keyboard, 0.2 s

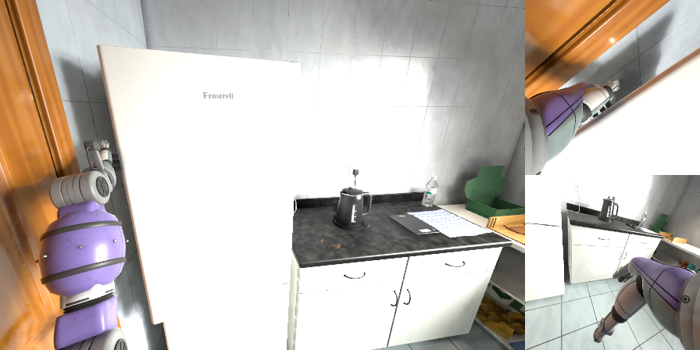R 303 676 146, -22 93 30, 52 -15 84, 96, tips 15 -12 123, 21 106 124, 4 106 125, -13 107 122. L -371 135 595, 35 1 94, 94 0 -35, 0, tips 64 -96 80, 23 -79 104, 4 -81 110, -14 -78 105. Base. Head 20 17. Camera 1481, 0 29 96, 100 0 0

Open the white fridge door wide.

L> d15 f1 s40 q2 index 0 -1 1 middle 0 -1 0
